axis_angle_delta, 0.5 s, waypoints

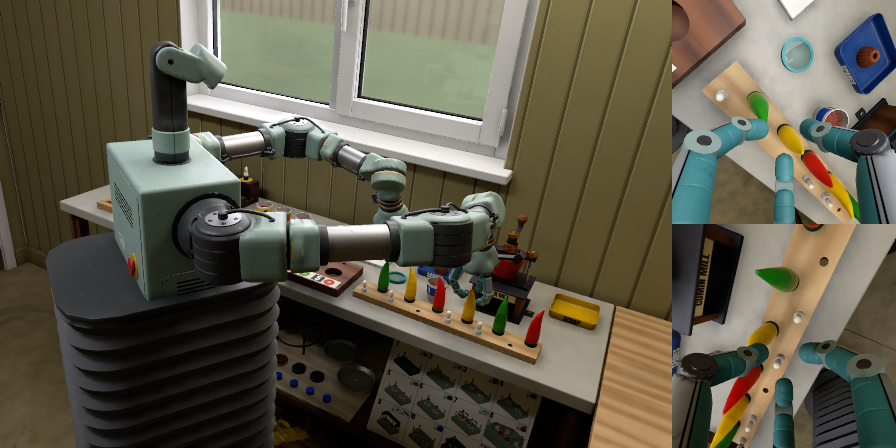R 674 -199 127, 21 9 -97, -92 -33 -23, 33, tips 0 -25 146, 21 12 146, -22 12 146. L 600 23 150, 30 11 -95, 89 33 32, 33, tips 0 25 147, 21 -12 146, -21 -12 146. Base. Camera -234 -975 809, 49 76 -42, 86 -51 7

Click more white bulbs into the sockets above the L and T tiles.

right position: 2.1 -2.1 -4.7; rotation: 0.01 -0.17 0.99 8.1; gripper: 3.4; thumb: 0.0 0.1 0.0; index: 0.1 0.0 0.0; middle: 0.0 0.0 0.0
left position: -2.0 -3.2 -6.9; rotation: 0.06 -0.04 1.00 7.5; thumb: 0.0 -0.1 0.0; index: 0.1 0.0 0.0; middle: 0.0 0.0 0.0
base: 0.0 0.0 0.0
